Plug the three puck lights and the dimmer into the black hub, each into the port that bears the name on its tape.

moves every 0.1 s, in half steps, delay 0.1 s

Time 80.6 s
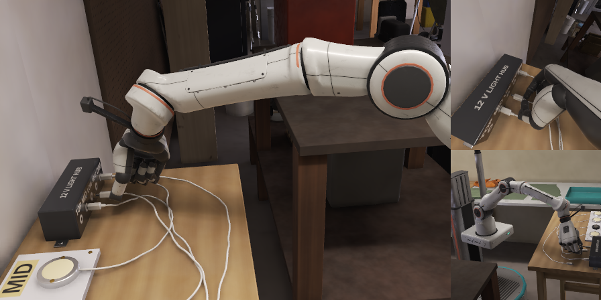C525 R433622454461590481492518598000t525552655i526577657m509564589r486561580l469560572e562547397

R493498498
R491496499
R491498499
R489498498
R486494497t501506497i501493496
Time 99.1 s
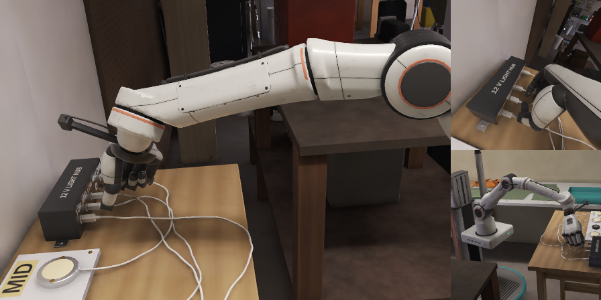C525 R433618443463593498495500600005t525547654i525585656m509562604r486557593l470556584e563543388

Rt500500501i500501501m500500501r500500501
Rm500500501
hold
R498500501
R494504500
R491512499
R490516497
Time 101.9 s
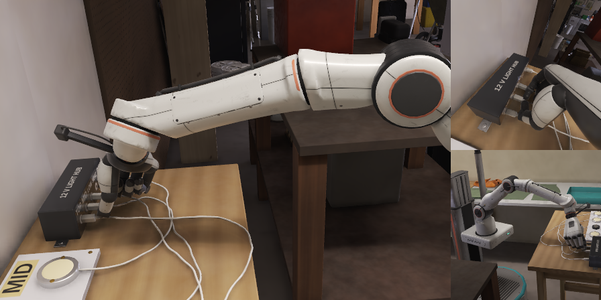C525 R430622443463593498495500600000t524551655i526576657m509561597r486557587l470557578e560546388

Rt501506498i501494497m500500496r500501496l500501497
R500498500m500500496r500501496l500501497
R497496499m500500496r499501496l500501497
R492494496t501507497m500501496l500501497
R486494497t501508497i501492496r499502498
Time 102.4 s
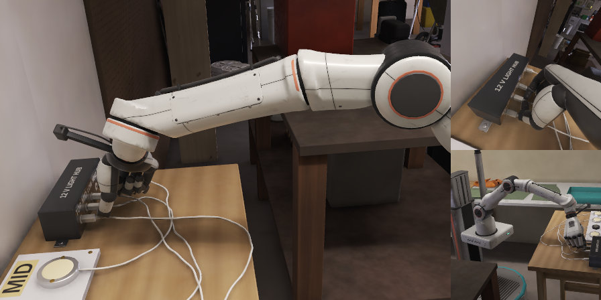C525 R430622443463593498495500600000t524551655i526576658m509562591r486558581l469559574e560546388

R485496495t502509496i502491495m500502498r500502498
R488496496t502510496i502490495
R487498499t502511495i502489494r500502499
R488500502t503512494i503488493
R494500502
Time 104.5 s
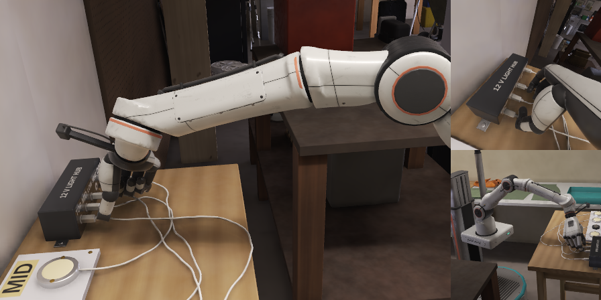C525 R432620443462593498495500600029t524533655i523605656m509562605r486558592l469556581e562543388

R533448513t500501499i501494500r500499502l500500502
R546446528i501493500l500500502
R560452542t500501500
R568460551l501499501
R568470551
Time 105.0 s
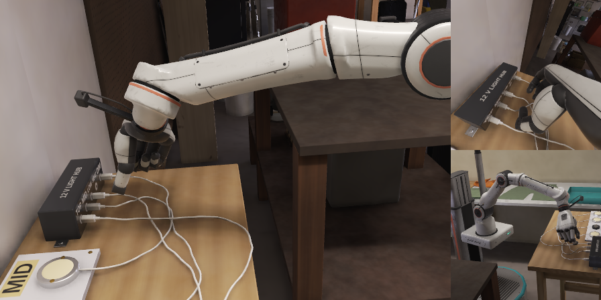C525 R443607451462593498495500600026t524534654i524599656m509562606r486557594l469556584e574533390

R560478546
R548480538
R536484527
R526490518
R514494510
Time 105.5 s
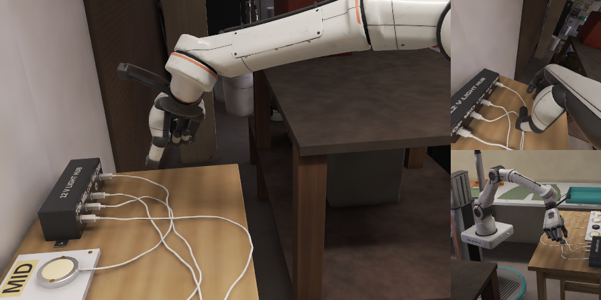C525 R456602461462593498494500600025t524534655i524599656m509562606r486557594l470555584e583528391

hold
hold
hold
hold
hold
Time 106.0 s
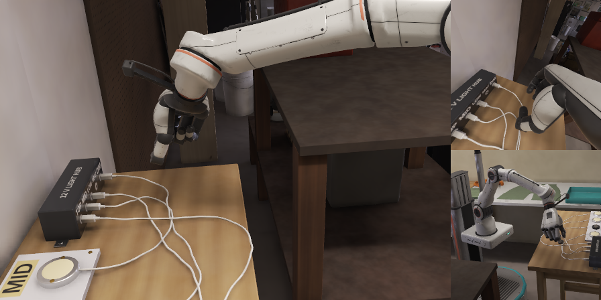C525 R457602462463593498495500600025t524534655i524599656m509562606r486557594l470555584e583528391

hold
hold
hold
hold
hold
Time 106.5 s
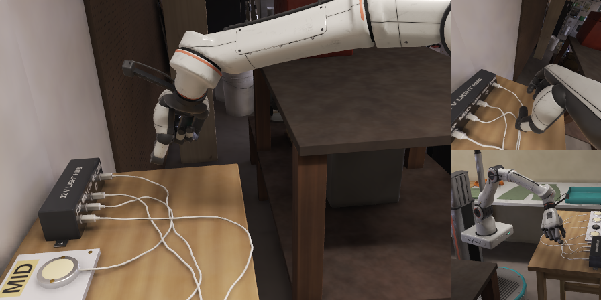C525 R457602462463593498495500600025t524534655i524599656m509562606r486557594l470555584e583528391

hold
hold
hold
hold
hold
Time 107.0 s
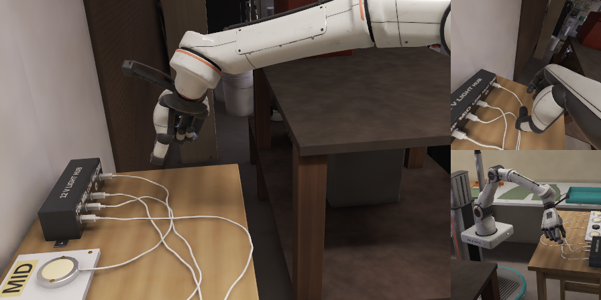C525 R457602462463593498495500600025t524534655i524599656m509562606r486557594l470555584e583528391

done
